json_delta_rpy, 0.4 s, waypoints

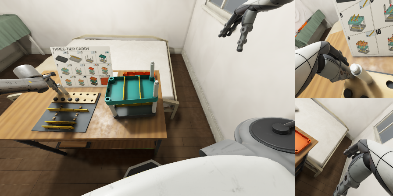R 443 -460 444, 0 0 -100, 95 -30 0, 104, tips 9 -10 133, 25 112 135, 6 113 135, -11 113 131. L 813 450 80, 0 0 -100, -93 -37 0, 15, tips 16 -37 136, 26 -68 136, 7 -68 135, -11 -43 71. Base. Head -17 52. Camera 126 -23 626, 59 -18 -79, -30 -95 0

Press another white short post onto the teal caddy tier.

{"right": {"position": {"x": 0.3, "y": 0.2, "z": 0.0}, "index": {"index_x": 0.0, "index_y": -0.1, "index_z": 0.0}, "middle": {"middle_x": 0.1, "middle_y": 0.0, "middle_z": 0.0}, "ring": {"ring_x": 0.0, "ring_y": -0.1, "ring_z": 0.0}}, "left": {"position": {"x": -3.4, "y": -10.4, "z": 106.7}, "rotation": {"roll": 0.1, "pitch": -0.3, "yaw": 0.5}, "grip": 0.00, "thumb": {"thumb_x": 7.1, "thumb_y": -33.1, "thumb_z": -13.3}, "index": {"index_x": -3.1, "index_y": 15.4, "index_z": -5.1}, "middle": {"middle_x": -1.0, "middle_y": 15.5, "middle_z": -7.3}, "ring": {"ring_x": 0.0, "ring_y": -0.1, "ring_z": 0.0}}, "base": {"forward": 0.1, "left": 0.0, "turn_left": 0.0}}
